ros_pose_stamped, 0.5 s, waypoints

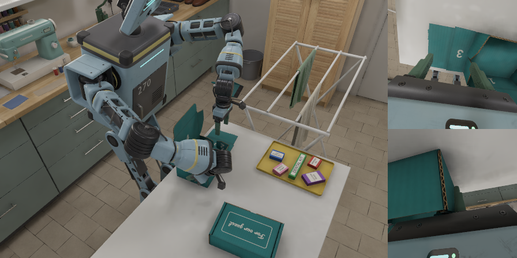R 407 -222 28, -67 -1 -74, 1 -100 1, 9. L 421 55 92, 0 -6 -100, 0 -100 6, 82. Base. Camera 841 -916 998, -38 65 -66, 88 48 -4
right_pose: {position: {x: 0.4070, y: -0.2215, z: 0.0280}, orientation: {x: 0.934, y: 0.004, z: -0.358, w: 0.005}}
right_gripper: {position: 0.0089}
left_pose: {position: {x: 0.4208, y: 0.0553, z: 0.0916}, orientation: {x: 0.999, y: -0.002, z: 0.001, w: 0.032}}
left_gripper: {position: 0.0820}
base: {forward: 0.0000, left: 0.0000, turn_left: 0.000}

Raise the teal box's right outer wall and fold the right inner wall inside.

right_pose: {position: {x: 0.4063, y: -0.2204, z: 0.0130}, orientation: {x: 0.933, y: 0.006, z: -0.360, w: 0.004}}
right_gripper: {position: 0.0000}
left_pose: {position: {x: 0.4121, y: 0.0894, z: 0.0207}, orientation: {x: 1.000, y: -0.003, z: 0.001, w: 0.025}}
left_gripper: {position: 0.0851}
